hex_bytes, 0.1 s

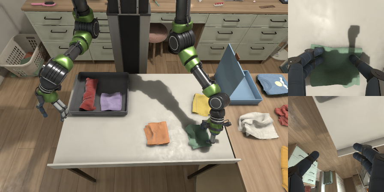R -399 706 348, 2 91 -42, 98 -9 -16, 77, tips 0 -48 145, 12 46 146, -12 46 146. L 365 847 321, 0 100 0, 4 0 -100, 58, tips 0 38 146, 12 -37 147, -12 -36 147. Base. Camera 868, 3 83 55, 100 -3 0

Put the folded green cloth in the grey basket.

8008008008008008006268008008008008008008008008007FB8028168008008008A4800800800800800800800800800800800800
